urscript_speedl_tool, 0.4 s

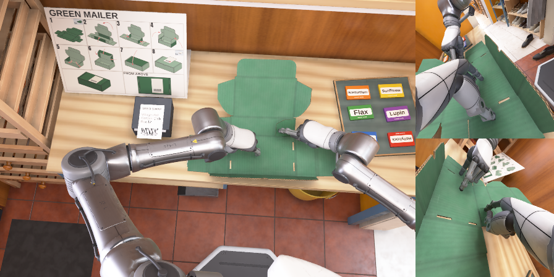R 295 1229 427, -11 96 25, -84 -23 50, 0, tips 27 85 102, 32 120 130, 5 44 70, -11 41 63. L 102 1229 374, 0 100 -4, -100 0 -1, 60, tips 10 1 134, 14 -102 136, 7 -47 79, -11 -44 70. Base. Camera 1246, 0 94 33, 100 1 0

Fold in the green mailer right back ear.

speedl(in_tool([-0.001, -0.001, 0.001, 0.00, 0.00, 0.00]), a=5) # right
rq_move(255) # right
set_thumb([0.000, 0.000, 0.000]) # right
set_index([-0.002, -0.001, 0.000]) # right
set_middle([0.000, 0.000, 0.000]) # right
set_ring([0.000, 0.000, 0.000]) # right
speedl(in_tool([0.000, 0.000, 0.000, 0.00, 0.00, 0.00]), a=5) # left
rq_move(107) # left
set_thumb([0.000, 0.000, 0.000]) # left
set_index([0.000, 0.000, 0.000]) # left
set_middle([0.000, 0.000, 0.000]) # left
set_ring([0.000, 0.000, 0.000]) # left
set_base([0.000, 0.000, 0.000])
